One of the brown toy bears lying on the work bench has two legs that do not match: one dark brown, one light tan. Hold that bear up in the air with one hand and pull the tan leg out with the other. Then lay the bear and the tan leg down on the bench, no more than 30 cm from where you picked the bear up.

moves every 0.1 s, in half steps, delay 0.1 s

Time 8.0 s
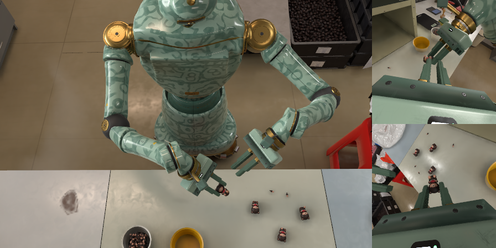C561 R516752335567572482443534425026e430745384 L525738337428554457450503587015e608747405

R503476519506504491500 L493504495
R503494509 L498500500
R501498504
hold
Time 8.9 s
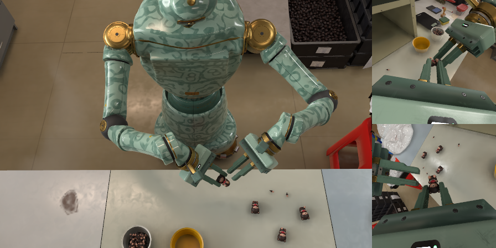C561 R517749337569570483444538427026e429746385 L523739335428556459451503587015e605746402

L480512483505504495500
L484512487
L487508494
L494504497
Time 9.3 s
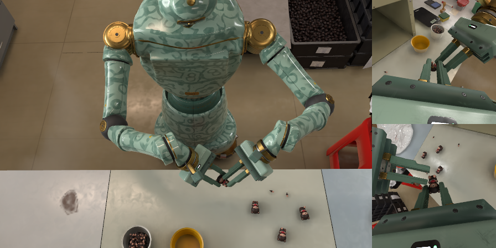C561 R517749337569570483444538427026e429746385 L520741332429559461453501588015e602745398

L498500500
hold
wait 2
L500498502500500500485
hold
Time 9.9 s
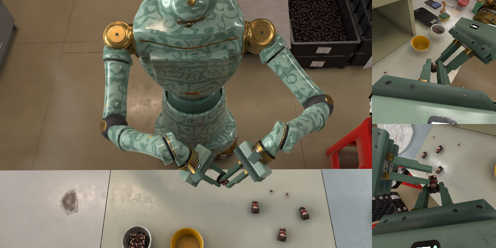C561 R517749337569570483444538427026e429746385 L520741332429559461453502588006e602746398

hold
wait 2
L500496500
L498494500
L496490499
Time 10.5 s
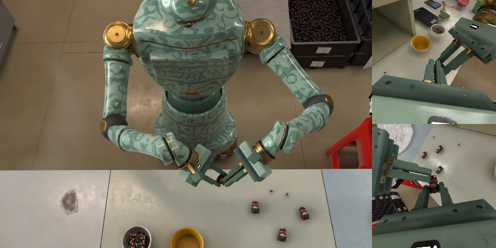C561 R517749337569570483444538427026e429746385 L520741331429559461453501588004e601745398

L494480499
L496470499
L503466505
L519464511
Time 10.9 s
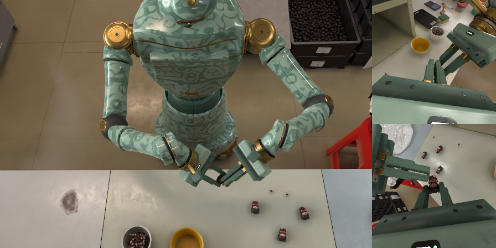C561 R517749337569570483444538427026e429746385 L519737331429559461453502588004e601742396

L524470514
L517480511
L507490507
hold
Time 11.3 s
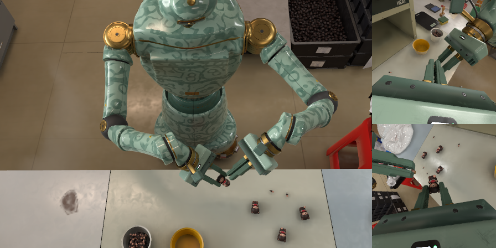C561 R517749337569570483444538427026e429746385 L523732333429559461453502588004e603740397

L502498502
hold
hold
hold
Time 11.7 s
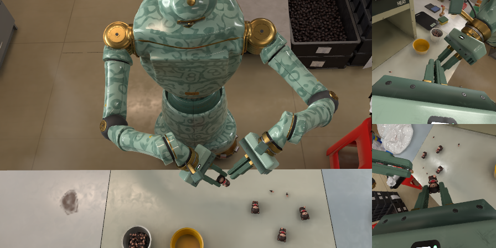C561 R517749337569570483444538427026e429746385 L523731333429559461453502588004e603740398

R486504496497498504500 L502518500505496497500
R469514489494496509500 L504540501507492491500
R449532480489494517500 L506570499513486484500
R437550474486494522500 L508594499518480478500
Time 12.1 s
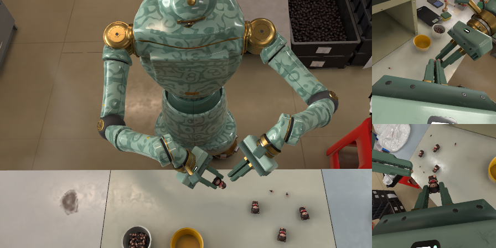C561 R509754334564575481443529423026e425745385 L524742333437567461447499584004e604741398

R433564473484492526500 L508606499520478475500
R439572476483492528500 L510610502520478473500
R449580480483492528500 L510610502520478473500
R456584483483492528500e484520512 L510608502520478475500
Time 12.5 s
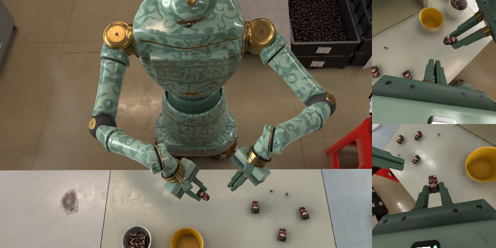C561 R498768330552582476444511418026e418746386 L526763333455581463435498576004e602743398

R466590486484494526500 L508608503518478476500
R475588492486494522500 L507602505515482480500
R486570496492496513500e491512507 L504580503510490487500
R494546499e491506505 L502552502
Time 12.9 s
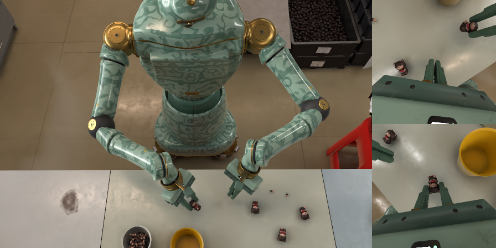C561 R493785328540587470447495415026e416751389 L527784333470590468426500567004e597748396

R498524500 L500528502
R500510502 L500512502
L500504502
R500500502
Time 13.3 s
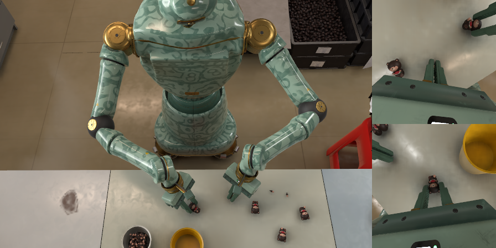C561 R492789328540587470447495415026e415752389 L527788333471590468426500567004e597750397

hold
hold
R500498500500500500518 L500500500500500500518
hold
hold
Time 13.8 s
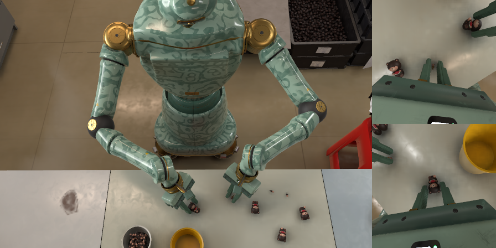C561 R492789327540587470447495415044e415752389 L527788333471590468426500567022e597750397

L500498502
R500498502 L500496502
R497488504 L502488502
R493474507 L505474505
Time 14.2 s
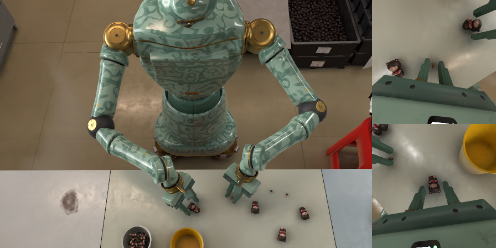C561 R492788328540587470447495415044e415751389 L527788333471590468426500567022e597749397

R486444512 L510444512e512478500
R479418517 L515416519e516464499
R472404522 L521400523e521452497
R472406522 L523402524
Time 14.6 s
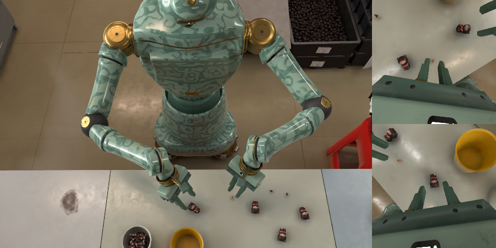C561 R488774331540587470447495415044e410744388 L530772336471590467426500567022e601743397

R477424519 L517422519
R484446514500500500500 L512446514
R491472509 L505472509
hold
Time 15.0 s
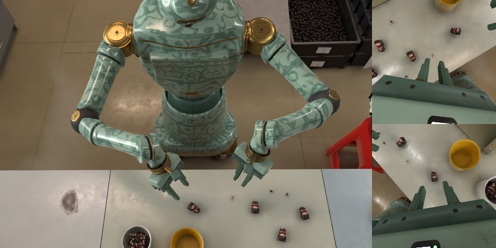C561 R484762334540587470447495415044e406738388 L533760339471590468426500567022e604736397

R500498500 L500498500
hold
hold
hold
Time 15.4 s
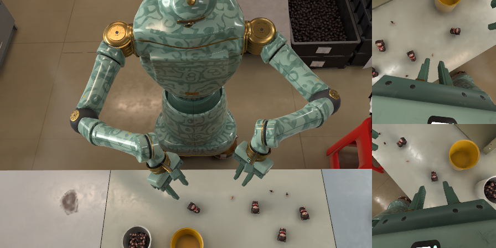C561 R485762334540587470447495415044e406738388 L533760339471590468426500567022e604736397

hold
hold
hold
hold
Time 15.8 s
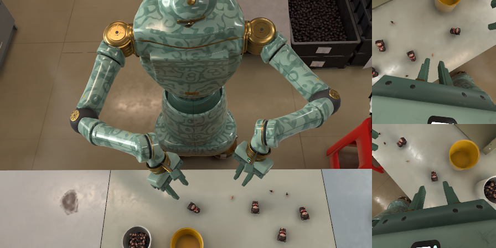C561 R485762334540587470447495415044e406738388 L533760339471590468426500567022e604736397

hold
hold
hold
hold
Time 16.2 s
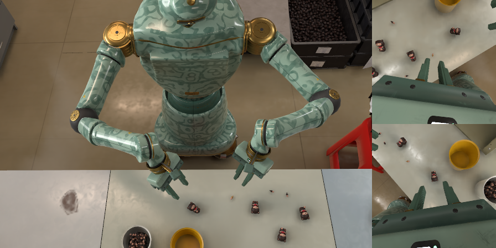C561 R485762334540587470447495415044e406738388 L533760339471590468426500567022e604736397

done
